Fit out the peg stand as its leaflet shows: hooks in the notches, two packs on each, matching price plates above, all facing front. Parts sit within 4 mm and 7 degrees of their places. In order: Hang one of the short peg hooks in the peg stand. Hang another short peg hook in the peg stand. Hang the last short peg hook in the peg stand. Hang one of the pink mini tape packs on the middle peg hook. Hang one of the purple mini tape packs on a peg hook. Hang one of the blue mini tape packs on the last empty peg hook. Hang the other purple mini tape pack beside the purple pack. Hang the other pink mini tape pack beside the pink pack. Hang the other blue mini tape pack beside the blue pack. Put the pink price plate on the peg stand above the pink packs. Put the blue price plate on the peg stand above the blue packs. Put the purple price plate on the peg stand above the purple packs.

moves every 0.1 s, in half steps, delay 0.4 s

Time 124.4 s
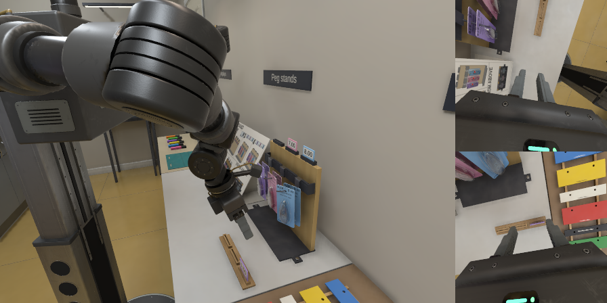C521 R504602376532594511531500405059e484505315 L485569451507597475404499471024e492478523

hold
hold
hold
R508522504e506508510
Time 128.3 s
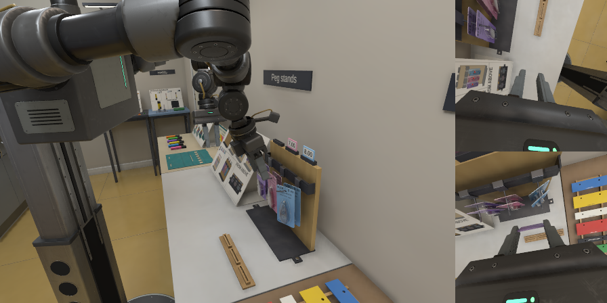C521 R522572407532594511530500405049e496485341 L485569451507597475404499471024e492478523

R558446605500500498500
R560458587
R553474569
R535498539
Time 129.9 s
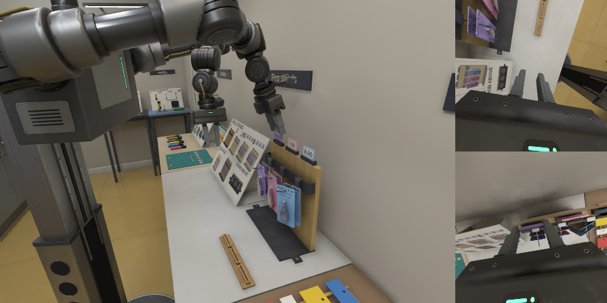C521 R541557447533594510529500404049e495477386 L485569451507597475404499471024e492478523

R500512500
R500512500
R500512498
R500514498
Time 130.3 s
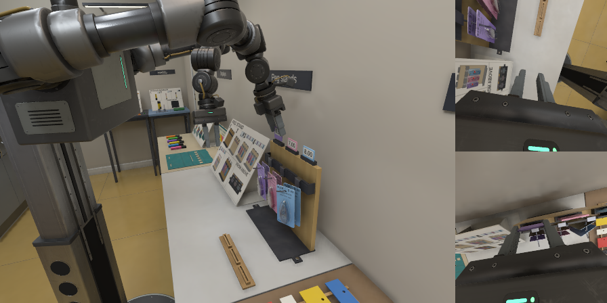C521 R541558447533594510529500404049e496477386 L485569451507597475404499471024e492478523

R500514500
R500510500
hold
hold
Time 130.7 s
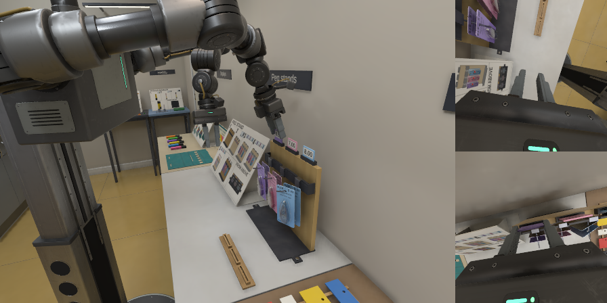C521 R541560447533594510528500404049e496479386 L485569451507597475404499471024e492478523

R500500500
R500500500500500502500
hold
R500500500500500500513
hold
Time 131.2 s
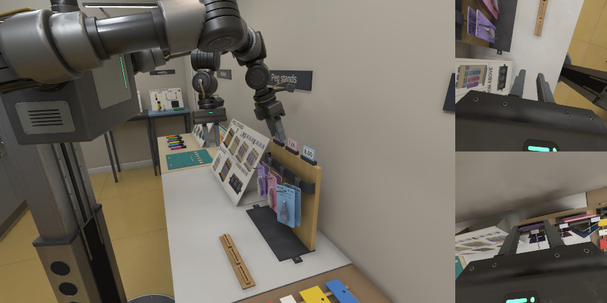C521 R542562447533594510528500404049e496480386 L485569451507597475404499471024e492478523

hold
hold
hold
hold
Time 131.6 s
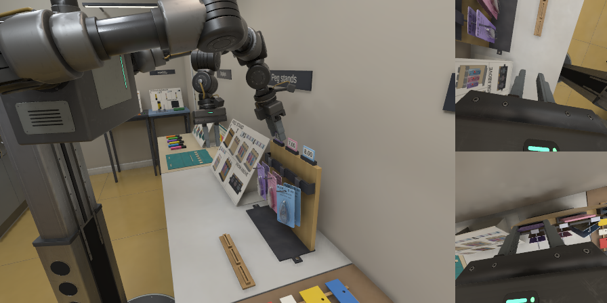C521 R542562447532594510528500404049e496480386 L485569451506597475404499471024e492478523

R498496498
R492478496
R480458492
R458442477
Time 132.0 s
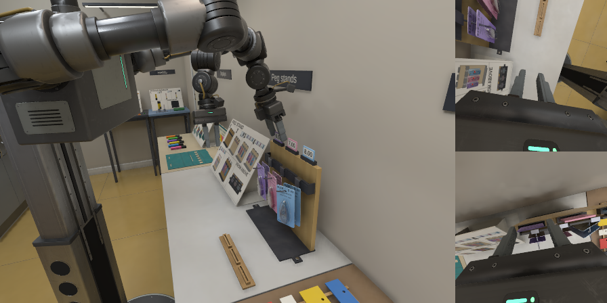C521 R542562447533594510528500404062e496480386 L485569451506597475404499471024e492478523

R441438461e499444446
R433442437e494428428
R432454419e492434416
R434464409e486436414
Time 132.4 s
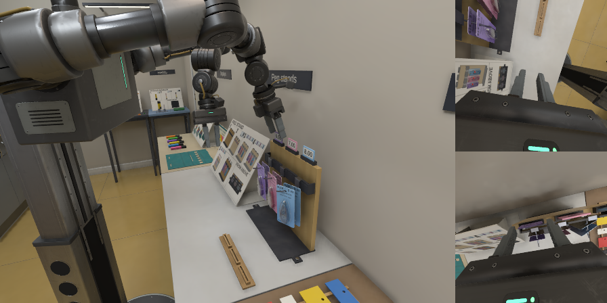C521 R540558446533594510528500404062e496477385 L485569451506597475404499471024e492478523

R440470417e482442424
R451476435e481454442
R465482457
R480490480
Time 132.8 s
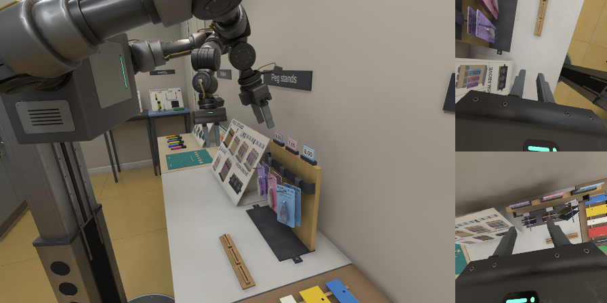C521 R528547435533594510528500404062e495465371 L485569451506597475404499471024e492478524

hold
R500500500
hold
hold
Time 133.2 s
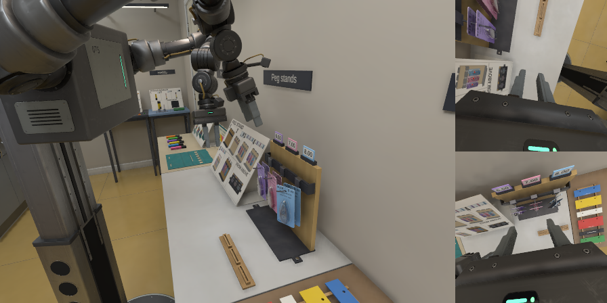C521 R518542422533594510528500404062e492456358 L485569451506597475404499471024e492478523

R506520488500506502500
R515542476500516504500
R519554470500538508500
R519554468500558514500e510522520
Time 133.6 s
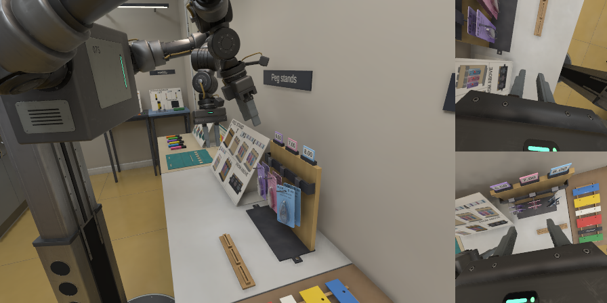C521 R517541421533594510528500404062e491455357 L485569451506597475404499471024e492478523

R515550470504572516500e507516528
R513544474506578516500e508520520
R511540476508578516500e510528510
R511542474508578516500e508526506
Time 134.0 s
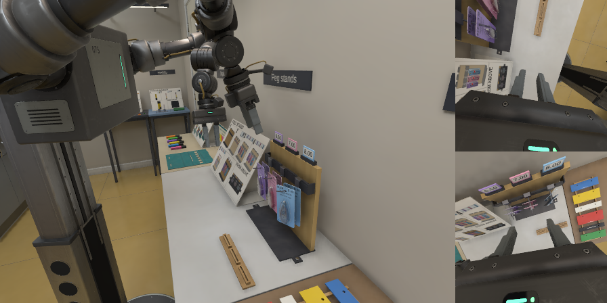C521 R519548417531595506517501401062e493460357 L485569451507597475404499471024e492478523

R513542474510578514500e508528496
R513542476512578510500e510538484
R512544478516578508500e511546470
R512546482516574506500e511554468
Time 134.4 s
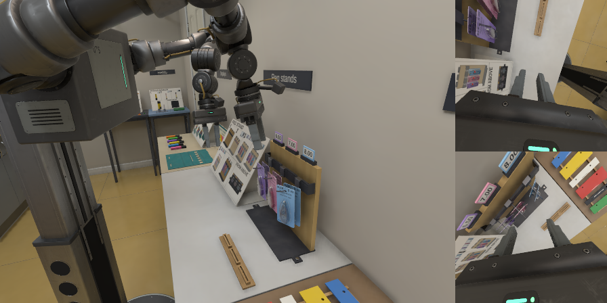C521 R522557412520598496466503406062e495464361 L485569451507597475404499471024e492478523

R512548484514566506500e509556470
R508550486512552504500e507552476
R506546492506530500500
R502538496
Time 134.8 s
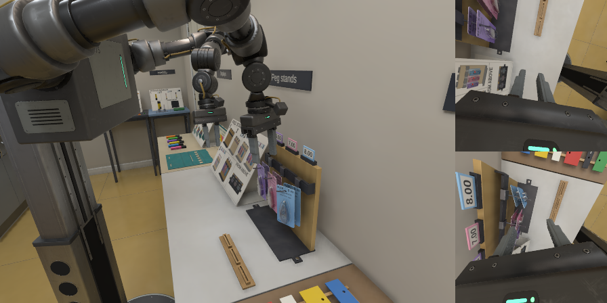C521 R524566407509600496422505438062e497472358 L485569451507597475404499471024e492478523

R500530500
R498526500
R498516500
R500506500
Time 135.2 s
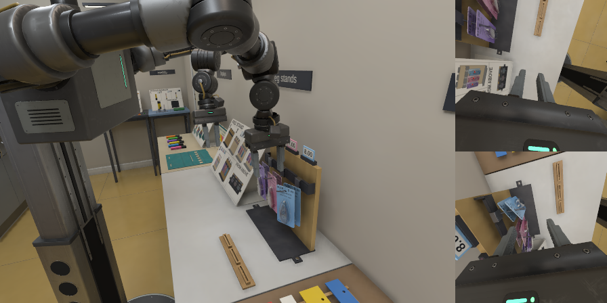C521 R526575404506600502405506471062e498481353 L485569451506597475404499471024e492478523

hold
hold
hold
R500510502
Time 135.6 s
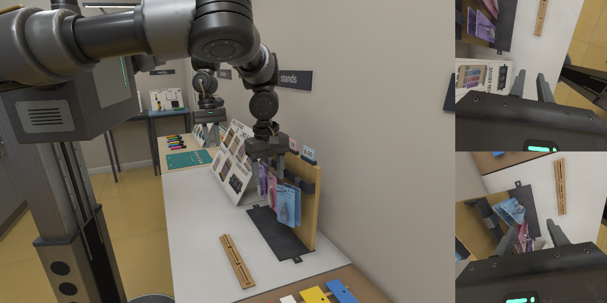C521 R526581405506600501404506471062e499485354 L485569451507597475404499471024e492478523

R502520502
R502528502
R504528500502500500500
R502530502
R504526502
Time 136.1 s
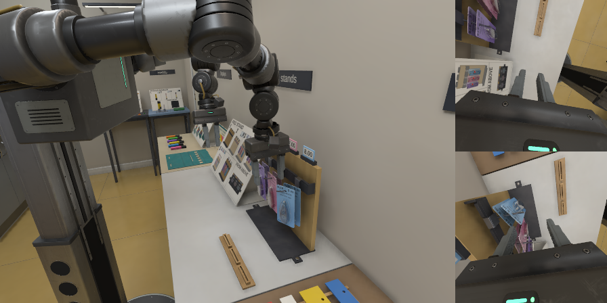C521 R526581405506600501404506471062e499486354 L485569451507597475404499471024e492478523

R506516502
R510506502
R510500504
R510500502
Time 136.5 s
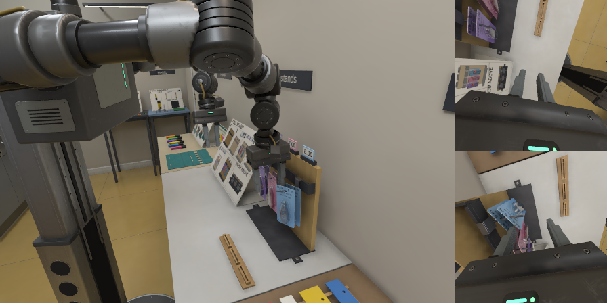C521 R527587405506600502404506471062e499490355 L485569451506597475404499471024e492478523

R508500502
R506500502
R504500502
R504500500
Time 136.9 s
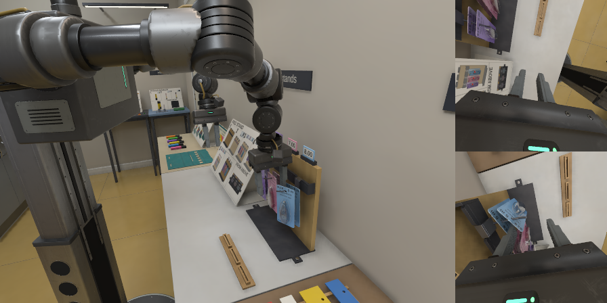C521 R529589406506600502404506471062e499492356 L485569451507597475404499471024e492478523

hold
hold
hold
hold
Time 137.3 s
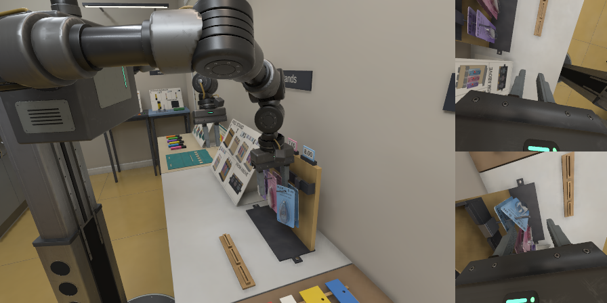C521 R530589406506600502404506471062e499492357 L485569451507597475404499471024e492478523

hold
R494496500
R490492498
R490480498
R492468498
R492458498
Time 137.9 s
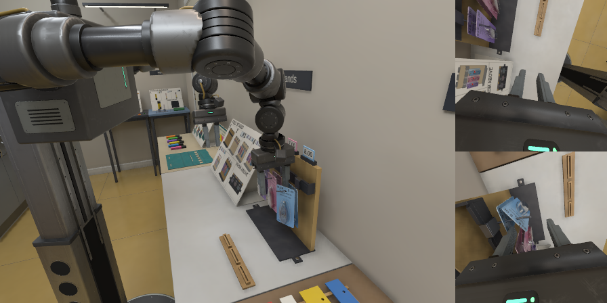C521 R530589406506600502404506471062e499492357 L485569451506597475404499471024e492478523

R494454498500498500500
R496462496498486500500e496462496
R498474494496470498500
R500486492492452494500
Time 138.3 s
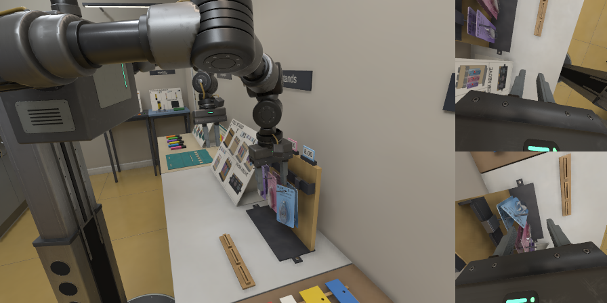C521 R529585406506600502405507471062e499490356 L485569451506597475404499471024e492478523

R502492492492440490468
R502500490492434490500
R504500488492434490500
R504500488492432490500
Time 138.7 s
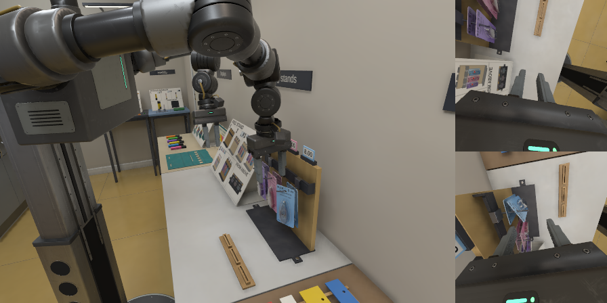C521 R528578405507600501409507458062e498483354 L485569451507597475404499471024e492478523

R504500490490432490500
R502502490490432490500e496478494
R502502492492430490500
R502502492492432490500
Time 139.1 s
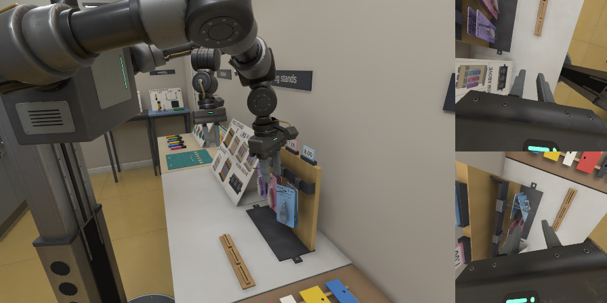C521 R529577403514599500437509423035e498479353 L485569451507597475404499471024e492478524

R502504492492432490500e497500476
R502508492492438492500e499514474
R502512492494446492500
R502522494494460494500
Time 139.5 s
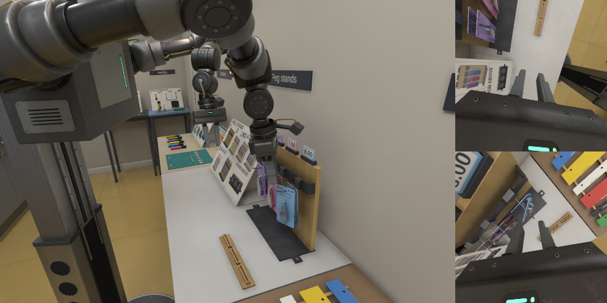C521 R529578401520598503481507402030e497476352 L485569451506597475404499471024e492478523

R502528498496476496500
R502534500498490498500
R502532502
R500530502
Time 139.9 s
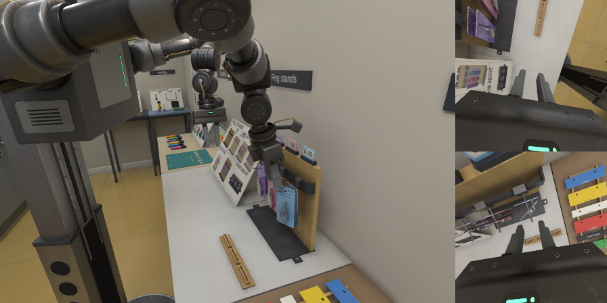C521 R530580399524597507522502402030e496477347 L485569451506597475404499471024e492478523

R500524500e502526496
R500514498e500520492
hold
hold
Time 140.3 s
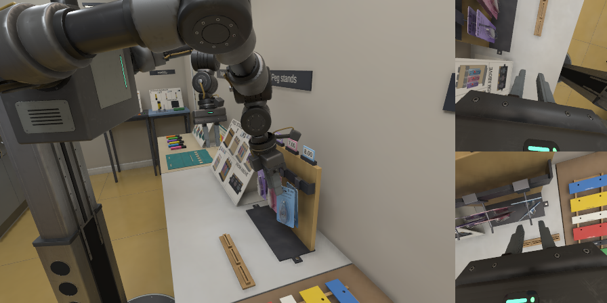C521 R530586399525597507529500404030e497481347 L485569451507597475404499471024e492478523

hold
hold
hold
hold
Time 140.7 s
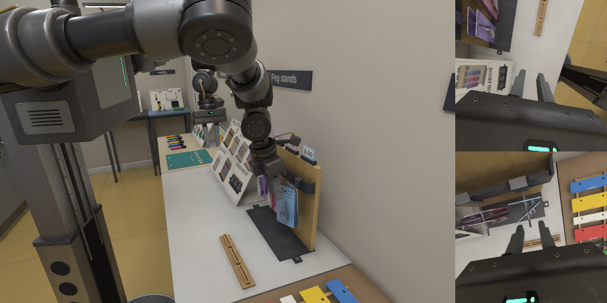C521 R530589399525597508529500404030e497485347 L485569451507597475404499471024e492478523

R508500502
R514500506
R516500506
R514500506
R512500504
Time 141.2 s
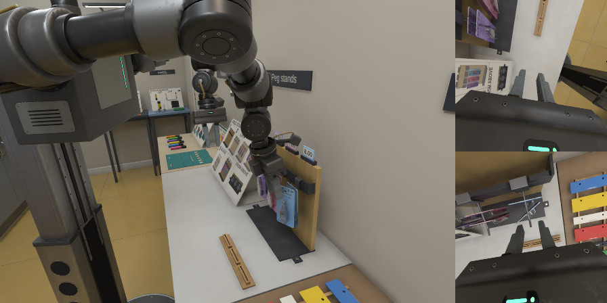C521 R530589399525597507529500404030e497485347 L485569451507597475404499471024e492478523

R510500504
R508500502
R506498502
R506500502
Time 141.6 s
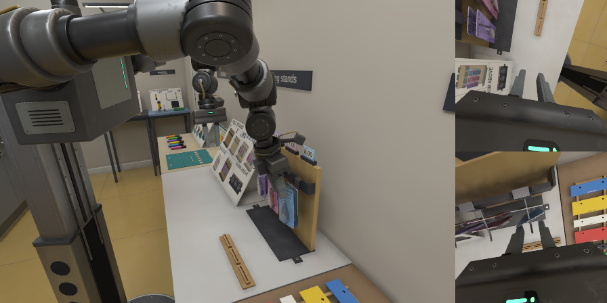C521 R533589400525597507529500404030e498486348 L485569451507597475404499471024e492478523

hold
R504500500
hold
hold
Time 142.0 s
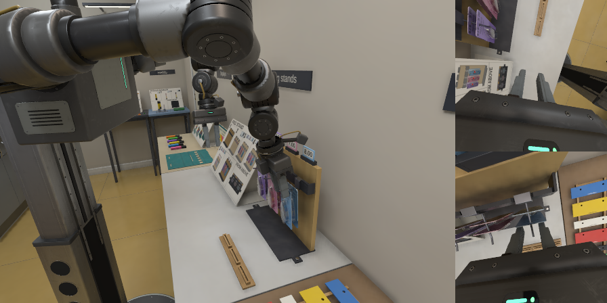C521 R535589401525597507529500404030e498486349 L485569451507597475404499471024e492478523

hold
hold
hold
R492498498500498500500
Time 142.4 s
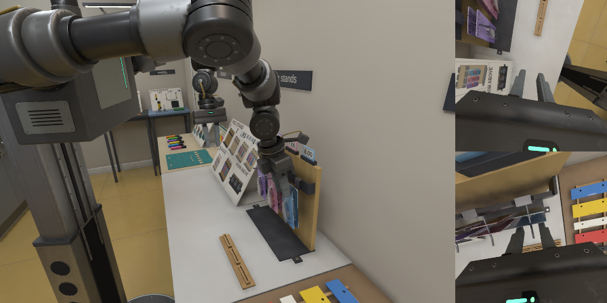C521 R536589401525597507529500404030e498486350 L485569451506597475404499471024e492478523

R482496494
R470488489
R462476487
R458450487
R456426489500500500532
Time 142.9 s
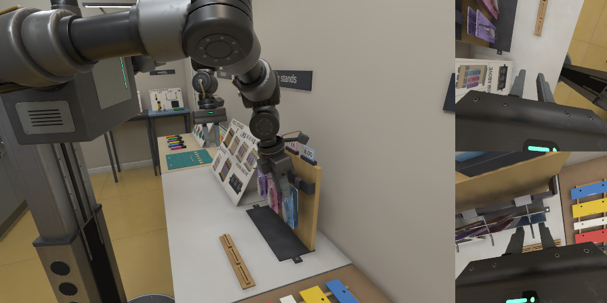C521 R535588401525597508529500404030e498486349 L485569451506597475404499471024e492478523

R452408497e482424480
R450402501e480420490
R458414505e480428494
R470438505
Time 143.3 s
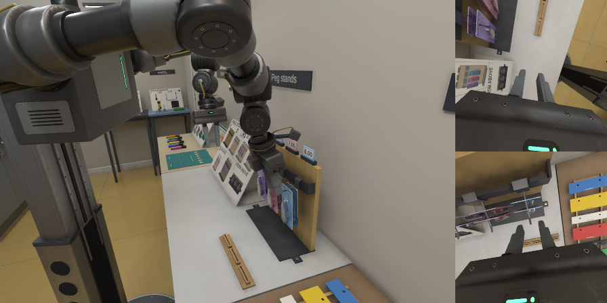C521 R529584398525597508530500404030e497482345 L485569451506597475404499471024e492478523

R484466504
R494488502
hold
hold
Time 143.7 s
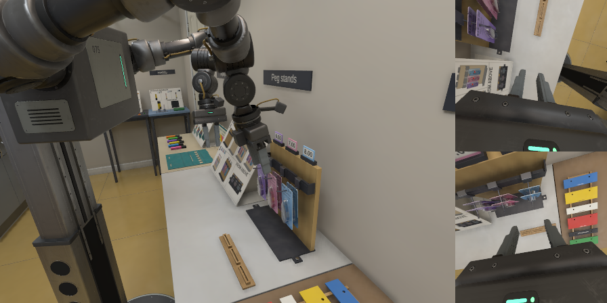C521 R520566398525596508530500404060e493467341 L485569451506597475404499471024e492478523

hold
hold
hold
hold
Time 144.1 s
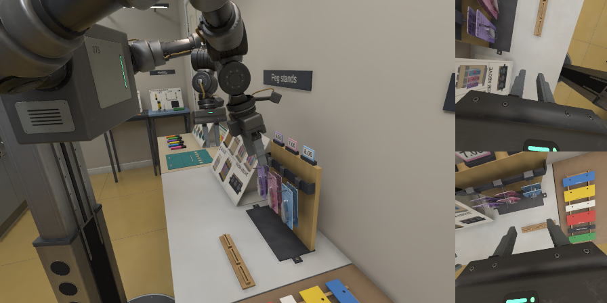C521 R517561399525597508530500405062e492463341 L485569451506597475404499471024e492478523

hold
hold
hold
hold
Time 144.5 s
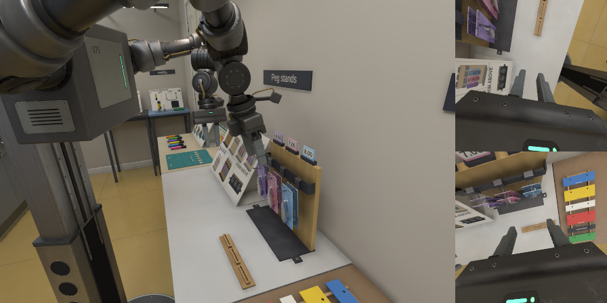C521 R517561399525597508530500405062e492463341 L485569451507597475404499471024e492478523

hold
hold
hold
hold
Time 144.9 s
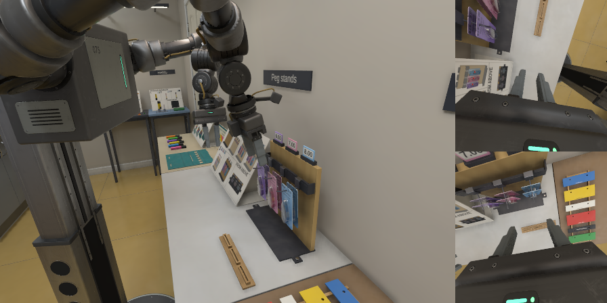C521 R517561399525597508530500405062e492464341 L485569451506597475404499471024e492478523

hold
hold
hold
hold
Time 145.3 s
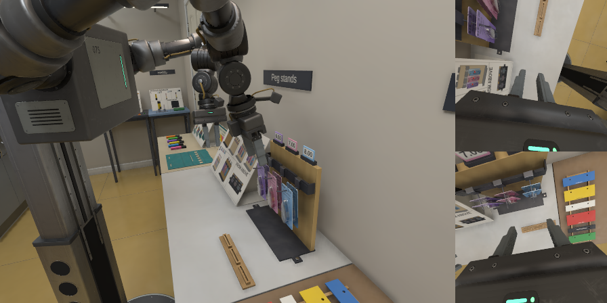C521 R517561399525597508530500405062e492464341 L485569451507597475404499471024e492478523

done
